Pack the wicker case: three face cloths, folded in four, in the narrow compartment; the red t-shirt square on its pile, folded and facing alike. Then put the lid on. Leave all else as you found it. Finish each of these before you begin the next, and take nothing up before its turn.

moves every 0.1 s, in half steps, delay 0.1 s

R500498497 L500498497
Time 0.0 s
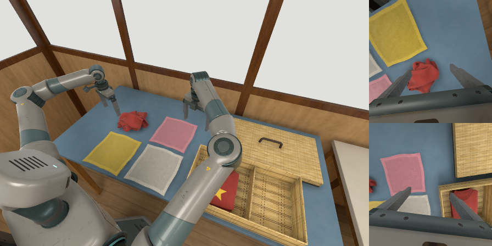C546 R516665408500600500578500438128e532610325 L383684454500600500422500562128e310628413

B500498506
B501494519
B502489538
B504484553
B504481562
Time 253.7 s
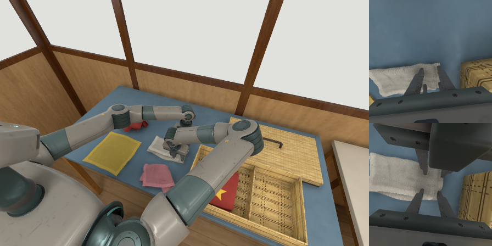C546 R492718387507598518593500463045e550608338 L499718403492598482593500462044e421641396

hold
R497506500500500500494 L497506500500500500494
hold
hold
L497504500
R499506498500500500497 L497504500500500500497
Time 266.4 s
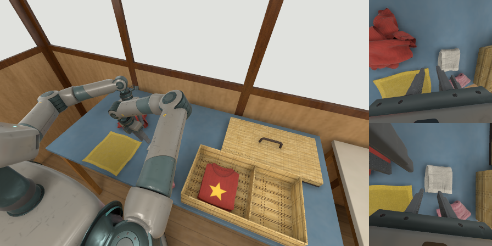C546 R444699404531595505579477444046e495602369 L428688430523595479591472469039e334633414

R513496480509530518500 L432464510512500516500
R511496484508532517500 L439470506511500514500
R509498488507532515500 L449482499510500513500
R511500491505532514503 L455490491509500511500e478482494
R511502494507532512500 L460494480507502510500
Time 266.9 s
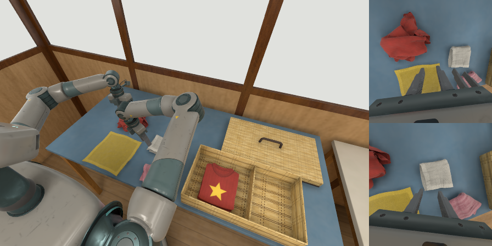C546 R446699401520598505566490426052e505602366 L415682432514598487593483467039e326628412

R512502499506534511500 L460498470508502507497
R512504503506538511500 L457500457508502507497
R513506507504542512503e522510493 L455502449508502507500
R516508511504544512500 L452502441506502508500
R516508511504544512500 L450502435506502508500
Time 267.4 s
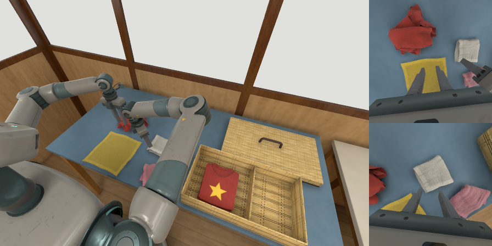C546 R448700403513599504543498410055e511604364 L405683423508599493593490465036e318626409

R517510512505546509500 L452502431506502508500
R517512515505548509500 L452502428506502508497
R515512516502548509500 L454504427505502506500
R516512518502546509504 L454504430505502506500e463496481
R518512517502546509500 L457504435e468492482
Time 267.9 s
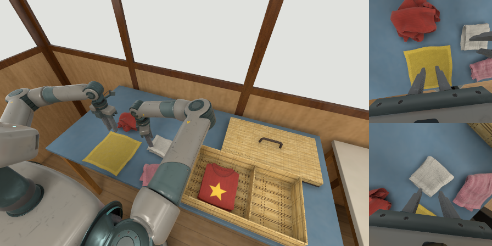C546 R451702406508600502513501401055e515607363 L396684410504600498593496464033e311626406

R517512515502544509500 L464502440502502506500
R515512513500542507500 L469502446
R514510515500538507500 L476500455501502504497
R512510516501536504500 L482500466
R511510514501532504504 L489498476501500502500
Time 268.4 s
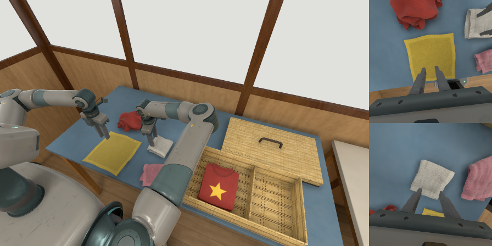C546 R454705409503600501482501402059e518610362 L389685399501600499593499463030e304625402

R510508513501528504500 L495498486
R509506508501522504505
R506504505500516503500
R504502502500510503500
R503500500500506500500
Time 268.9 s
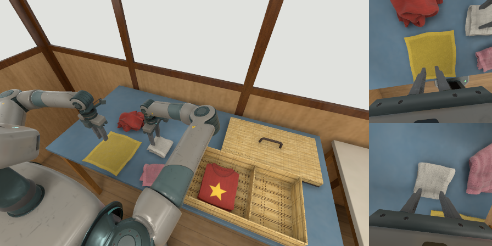C546 R456707412500600500464500407064e519613361 L387685397500600500593500463030e303625402

hold
hold
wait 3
R500504497
R500510497
R500520497
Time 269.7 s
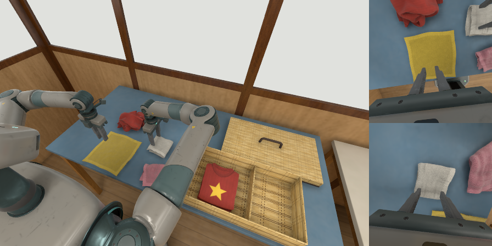C546 R456707412501600501463501407064e519613361 L387685397500600500593500463030e303625402

R500526497
R500530497
R500530497
R500526497e495518504
R502522499e495512504
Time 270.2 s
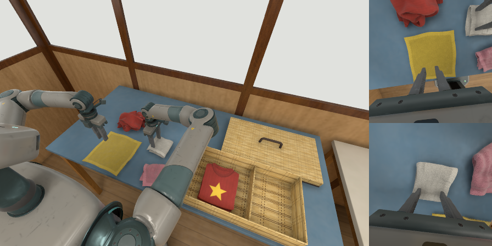C546 R456714412500600500463500407064e518618362 L387685397500600500593500463030e303625402

R502516499
R500518497
R502514499
hold
R502510499
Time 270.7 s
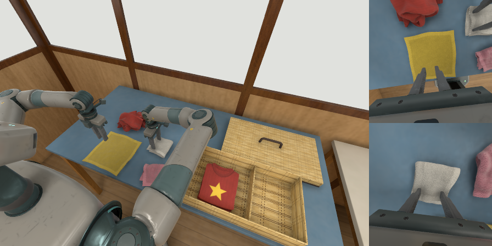C546 R456717412501600500463501407064e518618362 L387685397500600500593500463030e303624402

hold
hold
hold
R502508496500500500493
hold
R502508496
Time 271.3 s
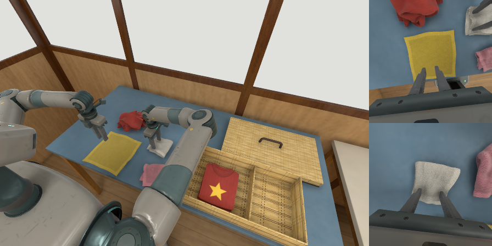C546 R456717412501600500463500407058e518619362 L387685397500600500593500463030e303624402

hold
R502508496500500500495
hold
hold
hold
R502508496500500500494
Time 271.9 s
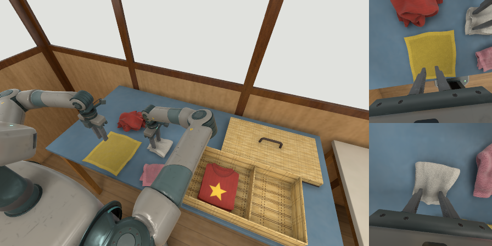C546 R456717412501600500463500407054e518619362 L387685397500600500593500463030e303624402

hold
hold
hold
R502508496500500500495
hold
hold
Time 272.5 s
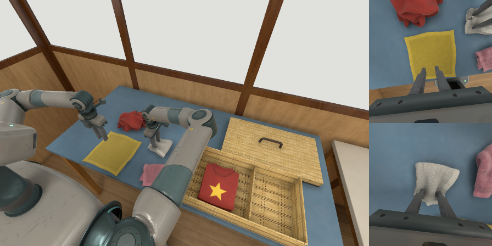C546 R456717412501600500463501407045e518619362 L387685397500600500593500463030e303624402

hold
R502508496500500500494
hold
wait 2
R502508496500500500494
hold
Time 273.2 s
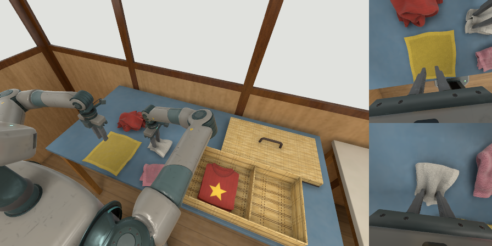C546 R456717412500600501463501407036e518619362 L387685397500600500593500463030e303624402

hold
hold
R502508496500500500493
hold
R502510496500500500490
R502510496500500500490
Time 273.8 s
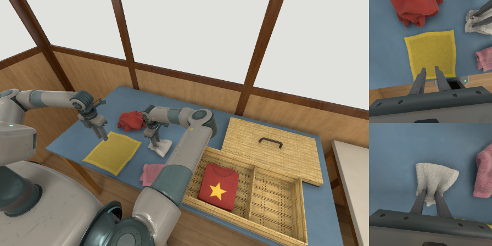C546 R456716412501600501463501407025e518618362 L387685397500600500593500463030e303624402

R502510496
hold
R502510496498500501490
R502510496498500501490
R502510496500500500490
R502510496500500500490
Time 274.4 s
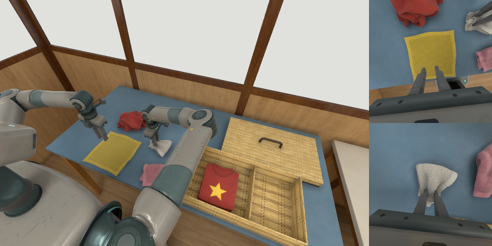C546 R456716412500600500462501407020e518618362 L387685397500600500593500463030e303624402

R502510496500500500490
R502512496500500500490
R502512496500500500491
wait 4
R504504495
R507496492
R511480491
R517464489
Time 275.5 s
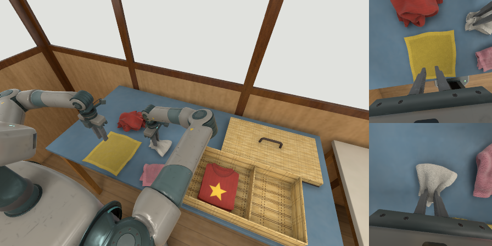C546 R456716412500600501463501407019e519618362 L387685397500600500593500463030e303624402

R521446489
R521434489
R524428489
R523430487
R521434489
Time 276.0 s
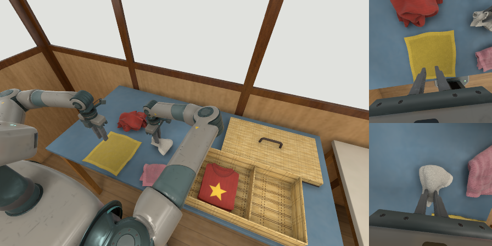C546 R460706411500600501463501407018e523611359 L387685397500600500593500463030e303624402

R520440490
R514454492
R512468493
R508480497
hold
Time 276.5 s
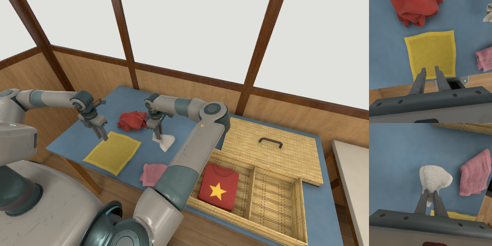C546 R464694409500600501463501407018e527604356 L387685397500600500593500463030e303624401

R500496497
hold
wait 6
R505492494
R508486491
R517472487
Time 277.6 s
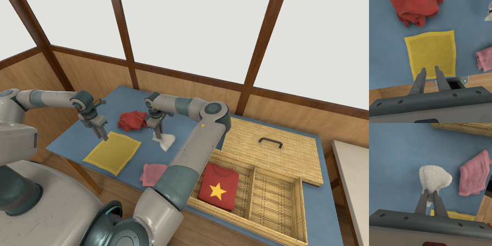C546 R464693409501600501463501407018e528603355 L387685397500600500593500463030e303624401

R525462480
R536450475e529464472
R542442470e537464466
R549436465e541464461
R554434461e546464455
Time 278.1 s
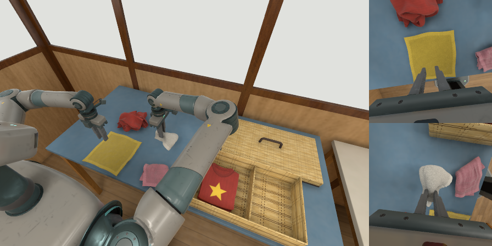C546 R471684405500600501463501407018e535597349 L387685397500600500593500463030e303624401

R557436459
R560438456
R561446455
R563456454
R563470454
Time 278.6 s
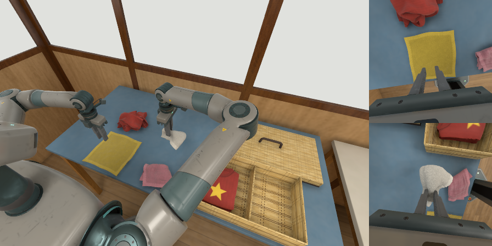C546 R483672396500600501463501407018e546590337 L387685397500600500593500463030e303624401

R564480456
R567490453
R575496450e551506435
R583498444e554506426
R592498439e557510416
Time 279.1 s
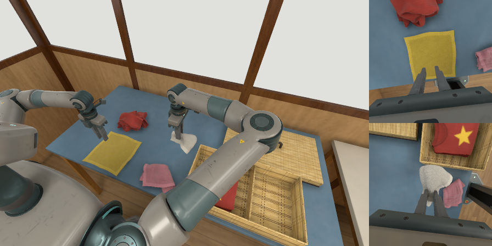C546 R497669387500600501463501407018e557590323 L387685397500600500593500463030e303624401

R598498434e560512404
R606498431e558516398
R611500427e554520393
R617498425e551524385
R620500423e545528382
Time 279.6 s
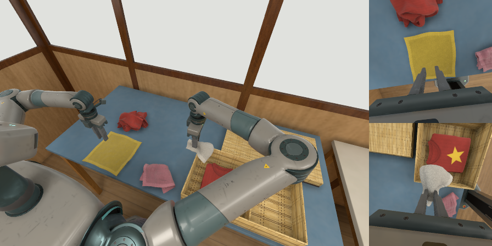C546 R517668374500600501463501407018e567592306 L388685397500600500593500463030e303624401

R621498422e538530382
R621498422e533532382
R621498422e525534388
R620498423e518534393
R618498424e512530397
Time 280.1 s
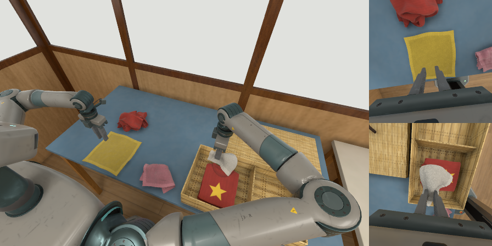C546 R545669357500600501463501407018e577601274 L388685397500600500593500463030e303624401

R615498427
R612498429
R606498434
R601498438
R592498442
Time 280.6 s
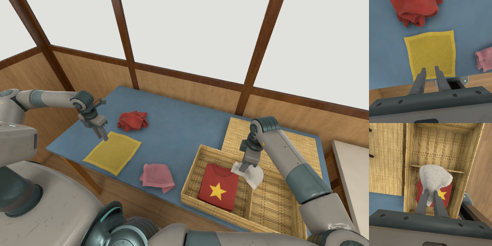C546 R569669342500600501463501407018e577607255 L388685397500600500593500463030e303624401

R583498447
R571498455499500498500
R562498462
R550498469
R540498477
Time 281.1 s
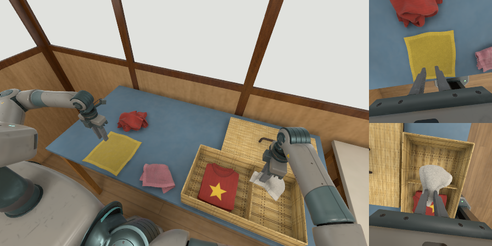C546 R585669333500600501463500407018e577610248 L388685397500600500593500463030e303624401

R529506482
R525514486
R520528487
R519538488
R517550489
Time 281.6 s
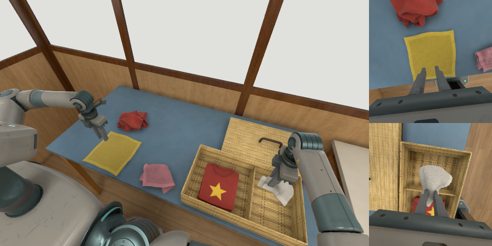C546 R592671329500600500463500407018e576612245 L388685397500600500593500463030e303624402

R515558491
R514564492
R512568493
R510568493
R510568493
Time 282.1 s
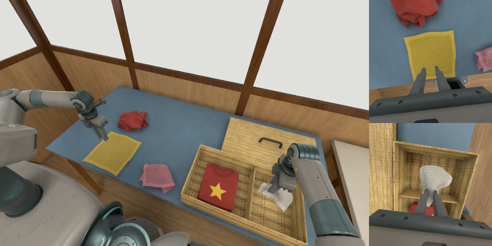C546 R596685327500600500463500407018e576615244 L388685397500600500593500463030e303624402

R507564492e499504506
R505560496e500504510
R502552499e500502507
R499544498e501504512
R496540498
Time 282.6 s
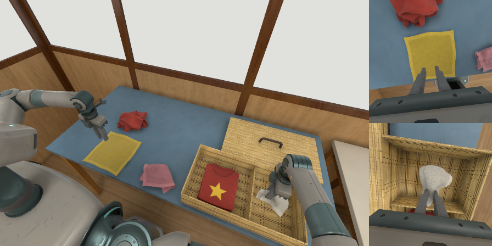C546 R598699326500600500463500407018e576617245 L388685397500600500593500463030e303624402

R493538500
R491538502
R490536503
R490534503
R488532501
